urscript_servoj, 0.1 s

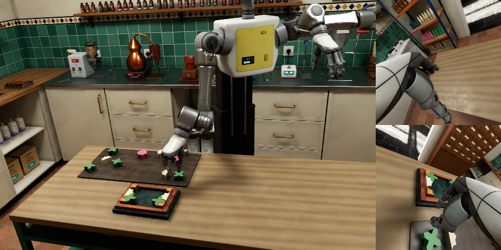R joints 7 9 25 107 -19 -88 38, 468 -572 917, 1 -1 -100, 43 -90 1, 12, tips 15 30 134, 17 71 135, 7 45 77, -10 44 70. L joints 89 49 -67 131 64 -97 98, 564 46 1263, 0 0 -100, -100 0 0, 104, tips 9 10 133, 25 -112 135, 6 -113 135, -11 -113 131. Torso joints 856. Base. Camera 1588 -875 1631, -87 29 -40, 34 94 -7
servoj([0.1265, 0.1608, 0.4409, 1.8651, -0.3261, -1.5296, 0.6626]) # right
rq_move(227) # right
set_thumb([0.015, 0.030, 0.134]) # right
set_index([0.017, 0.071, 0.135]) # right
set_middle([0.007, 0.045, 0.077]) # right
set_ring([-0.010, 0.044, 0.070]) # right
servoj([1.5478, 0.8610, -1.1709, 2.2951, 1.1244, -1.6896, 1.7175]) # left
rq_move(0) # left
set_thumb([0.009, 0.010, 0.133]) # left
set_index([0.025, -0.112, 0.135]) # left
set_middle([0.006, -0.113, 0.135]) # left
set_ring([-0.011, -0.113, 0.131]) # left
set_torso([0.856])
set_base([0.000, 0.000, 0.0000])

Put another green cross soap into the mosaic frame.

servoj([0.0534, 0.1650, 0.3406, 1.9154, -0.3521, -1.5970, 0.8271]) # right
rq_move(226) # right
set_index([0.016, 0.071, 0.135]) # right
set_middle([0.007, 0.046, 0.079]) # right
set_ring([-0.010, 0.043, 0.071]) # right
servoj([1.5465, 0.8606, -1.1721, 2.2936, 1.1216, -1.6882, 1.7166]) # left
